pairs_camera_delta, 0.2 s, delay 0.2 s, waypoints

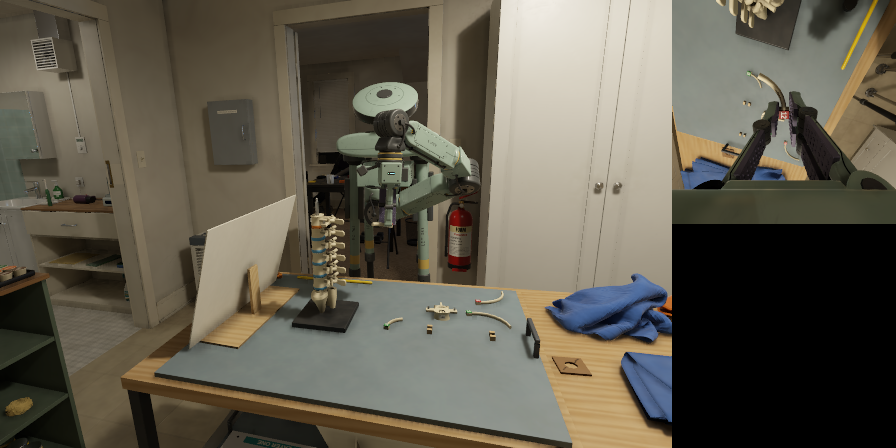R 137 -13 1017, -1 99 15, 2 -15 99, 12. Base. Camera 1355, -4 -97 -24

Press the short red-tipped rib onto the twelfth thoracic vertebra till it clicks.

position x=+1 y=+0 z=-1 rotation rx=+0.1 ry=+0.0 rz=+0.0 grip=-12 | base forward=-21 left=-30 turn_left=+0.1
